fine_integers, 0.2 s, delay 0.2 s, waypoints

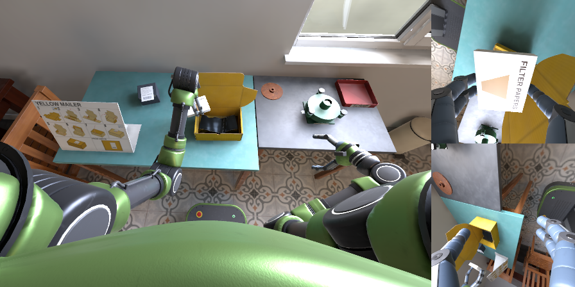R 389 -411 1028, 37 39 -84, -90 -7 -42, 113, tips 0 -66 145, 12 65 146, -12 65 147. L 589 116 1055, 4 -13 -99, 93 36 -1, 80, tips 0 48 146, 12 -49 147, -12 -49 147. Base. Camera 94 -1 1692, 43 3 -90, 5 -100 0
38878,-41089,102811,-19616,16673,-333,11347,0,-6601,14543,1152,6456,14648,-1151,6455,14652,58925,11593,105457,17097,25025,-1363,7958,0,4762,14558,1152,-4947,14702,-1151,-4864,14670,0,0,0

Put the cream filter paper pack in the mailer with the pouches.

38836,-40926,102896,-19596,16700,-289,11390,0,-6590,14488,1151,6564,14674,-1152,6493,14643,58890,11681,105474,16964,25107,-1292,6508,0,3906,14549,1152,-4395,14735,-1151,-3719,14659,-1549,-4075,69
